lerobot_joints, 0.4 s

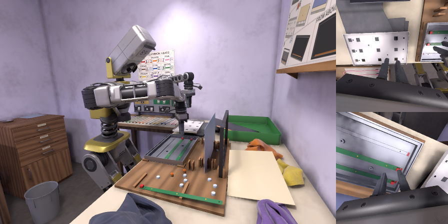R joints 95 -13 -104 81 -83 75 66, 346 145 79, 1 1 -100, -44 90 0, 29. L joints 130 78 -119 115 101 -96 15, 359 360 203, 0 0 -100, -36 -93 0, 18. Torso joints 361. Base. Camera 550 -805 401, -28 94 -20, 96 28 -4
{"right_j1.pos": 95.4, "right_j2.pos": -13.0, "right_j3.pos": -104.5, "right_j4.pos": 80.8, "right_j5.pos": -82.5, "right_j6.pos": 75.0, "right_j7.pos": 65.9, "right_grip.pos": 26, "left_j1.pos": 129.8, "left_j2.pos": 78.3, "left_j3.pos": -118.7, "left_j4.pos": 115.3, "left_j5.pos": 101.3, "left_j6.pos": -96.4, "left_j7.pos": 14.6, "left_grip.pos": 16, "t1.pos": 361.2, "forward.pos": 0.0, "left.pos": 0.0, "turn_left.pos": 0.0}

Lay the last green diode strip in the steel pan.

{"right_j1.pos": 96.0, "right_j2.pos": -8.4, "right_j3.pos": -103.8, "right_j4.pos": 86.1, "right_j5.pos": -83.2, "right_j6.pos": 75.6, "right_j7.pos": 49.4, "right_grip.pos": 26, "left_j1.pos": 129.8, "left_j2.pos": 78.3, "left_j3.pos": -118.7, "left_j4.pos": 115.3, "left_j5.pos": 101.3, "left_j6.pos": -96.4, "left_j7.pos": 14.6, "left_grip.pos": 16, "t1.pos": 361.3, "forward.pos": 0.0, "left.pos": 0.0, "turn_left.pos": 0.0}
